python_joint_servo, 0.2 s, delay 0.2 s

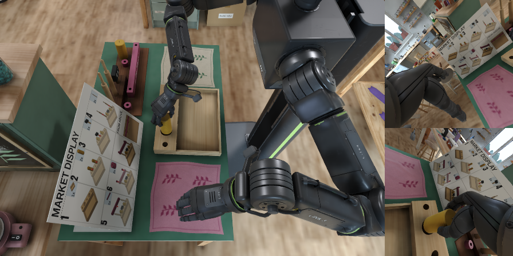R joints 77 10 -99 104 40 -66 68, 440 121 891, 1 -2 -100, 79 61 0, 36, tips 13 13 105, 20 60 105, 6 62 105, -8 35 48, -18 34 43. L joints -56 65 83 127 85 -81 13, 344 453 1085, 0 0 -100, -100 0 0, 81, tips 13 10 103, 18 -89 104, 3 -90 105, -11 -90 102, -24 -88 86. Torso joints 729. Base. Camera 397 559 1644, -6 -47 -88, -100 6 4
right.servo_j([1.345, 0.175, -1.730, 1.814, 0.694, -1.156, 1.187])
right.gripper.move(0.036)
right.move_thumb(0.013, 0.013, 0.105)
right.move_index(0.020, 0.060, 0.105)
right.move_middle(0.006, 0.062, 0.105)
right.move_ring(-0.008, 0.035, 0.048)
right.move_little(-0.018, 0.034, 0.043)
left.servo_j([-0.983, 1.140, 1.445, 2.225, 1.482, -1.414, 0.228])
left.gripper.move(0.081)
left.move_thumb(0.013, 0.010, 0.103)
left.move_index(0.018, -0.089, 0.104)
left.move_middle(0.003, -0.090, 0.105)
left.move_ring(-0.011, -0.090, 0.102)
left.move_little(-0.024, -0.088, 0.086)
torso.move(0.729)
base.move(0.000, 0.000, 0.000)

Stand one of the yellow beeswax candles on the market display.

right.servo_j([1.340, 0.121, -1.767, 1.779, 0.662, -1.212, 1.189])
right.gripper.move(0.021)
right.move_thumb(0.014, 0.028, 0.102)
right.move_index(0.019, 0.052, 0.103)
right.move_middle(0.005, 0.055, 0.103)
right.move_little(-0.018, 0.034, 0.044)
left.servo_j([-0.983, 1.140, 1.445, 2.226, 1.481, -1.415, 0.229])
